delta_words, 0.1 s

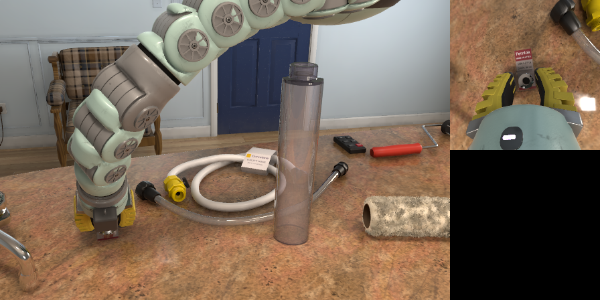R -189 371 613, -17 83 54, 96 1 28, 33. Camera 403, 0 38 93, 100 -1 0

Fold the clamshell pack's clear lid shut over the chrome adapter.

R up 1 away 1 tipnear 1 close 3
